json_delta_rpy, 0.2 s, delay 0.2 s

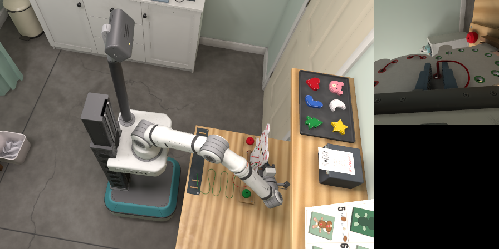R 646 -33 228, -11 96 -25, -1 -26 -97, 19. Base. Camera 239 -630 1615, 1 47 -89, 99 11 7

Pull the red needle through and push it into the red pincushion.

{"arm": {"position": {"x": 1.8, "y": -14.1, "z": 4.4}}}
